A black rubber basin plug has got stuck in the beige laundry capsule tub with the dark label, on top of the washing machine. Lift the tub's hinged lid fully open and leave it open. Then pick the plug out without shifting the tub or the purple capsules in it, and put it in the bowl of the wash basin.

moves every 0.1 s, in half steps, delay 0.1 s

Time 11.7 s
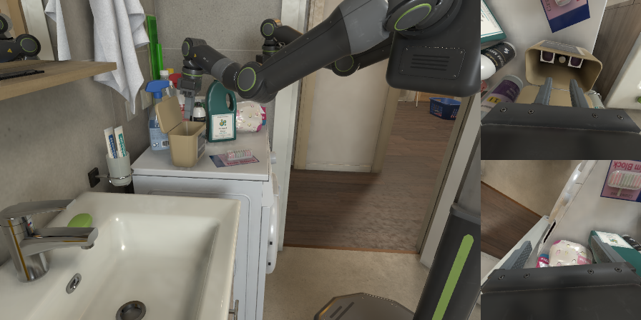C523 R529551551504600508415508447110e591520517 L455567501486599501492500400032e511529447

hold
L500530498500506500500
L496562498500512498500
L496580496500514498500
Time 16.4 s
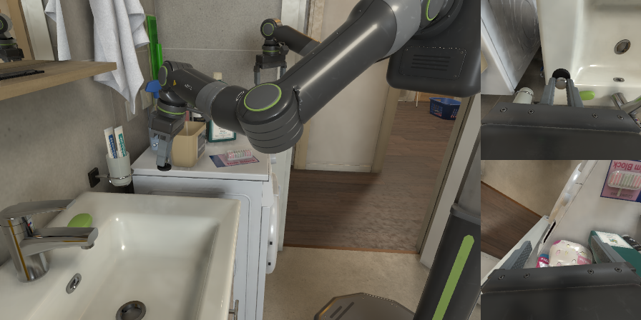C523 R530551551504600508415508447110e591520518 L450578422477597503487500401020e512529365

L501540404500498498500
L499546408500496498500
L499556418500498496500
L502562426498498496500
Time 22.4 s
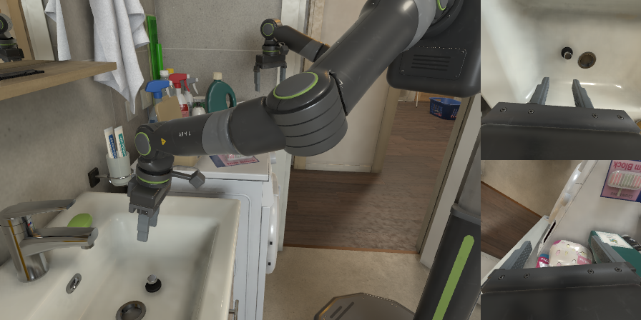C523 R530551551504600508415508447110e591520518 L449600384480598502489500401042e521523349

done
